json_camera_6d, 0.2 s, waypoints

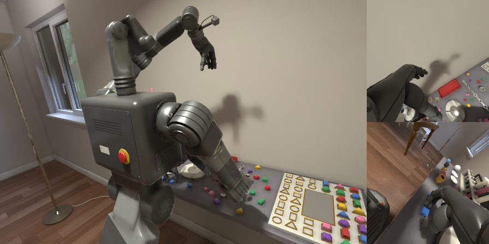R -62 315 1004, 9 95 30, -87 -7 48, 32, tips 15 23 124, 24 70 125, 6 70 125, -10 41 66, -21 39 60. L 116 -256 864, 9 95 29, -58 29 -76, 96, tips 15 12 123, 21 -106 124, 4 -106 125, -13 -107 122, -28 -104 102. Base. Camera 608, -9 -95 -29
{"right": {"position": [-0.062, 0.315, 1.004], "rotation": [-0.481, 0.303, -0.823, -0.872, -0.067, 0.485], "gripper": 0.032, "thumb": [0.015, 0.023, 0.124], "index": [0.024, 0.070, 0.125], "middle": [0.006, 0.070, 0.125], "ring": [-0.010, 0.041, 0.066], "little": [-0.021, 0.039, 0.060]}, "left": {"position": [0.116, -0.256, 0.864], "rotation": [0.810, 0.099, -0.578, -0.580, 0.285, -0.763], "gripper": 0.096, "thumb": [0.015, 0.012, 0.123], "index": [0.021, -0.106, 0.124], "middle": [0.004, -0.106, 0.125], "ring": [-0.013, -0.107, 0.122], "little": [-0.028, -0.104, 0.102]}, "base": [0.000, 0.000, 0.000]}

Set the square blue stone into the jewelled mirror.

{"right": {"position": [-0.061, 0.318, 1.006], "rotation": [-0.481, 0.303, -0.823, -0.872, -0.068, 0.485], "gripper": 0.032, "thumb": [0.015, 0.023, 0.124], "index": [0.024, 0.070, 0.125], "middle": [0.006, 0.070, 0.125], "ring": [-0.010, 0.041, 0.066], "little": [-0.020, 0.039, 0.060]}, "left": {"position": [0.116, -0.256, 0.864], "rotation": [0.810, 0.100, -0.578, -0.580, 0.286, -0.763], "gripper": 0.096, "thumb": [0.015, 0.012, 0.123], "index": [0.021, -0.106, 0.124], "middle": [0.004, -0.106, 0.125], "ring": [-0.013, -0.107, 0.122], "little": [-0.028, -0.104, 0.102]}, "base": [0.000, 0.000, 0.000]}
